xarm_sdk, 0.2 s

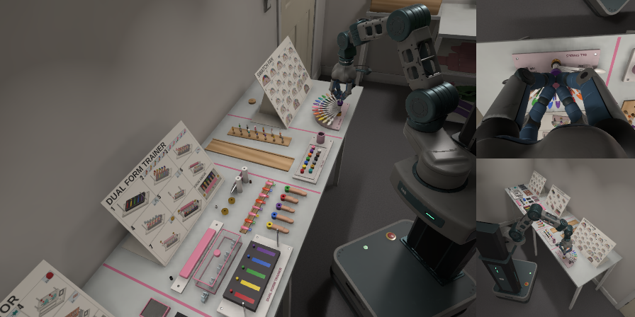R 26 -575 899, 0 0 -100, 99 -10 0, 9, tips 0 -14 157, 15 0 158, 0 14 157, -14 0 157. Base. Camera 851 454 1721, -20 -71 -68, -93 36 -10
arm.set_servo_cartesian([26.4, -574.6, 899.4, -179.8, 0.1, 84.1])
arm.set_gripper_position(48)
arm.move_thumb(0.0, -13.8, 157.2)
arm.move_index(14.8, 0.0, 157.7)
arm.move_middle(0.0, 14.3, 157.1)
arm.move_ring(-13.7, 0.0, 157.1)
base.move(0.0, 0.0, 0.0)

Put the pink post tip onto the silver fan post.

arm.set_servo_cartesian([26.3, -574.7, 895.6, -179.8, 0.0, 84.1])
arm.set_gripper_position(0)
arm.move_thumb(0.0, -9.7, 155.1)
arm.move_index(8.7, 0.0, 154.7)
arm.move_middle(-2.0, 5.8, 152.6)
arm.move_ring(-6.1, 0.0, 153.2)
base.move(0.2, 0.0, 0.0)
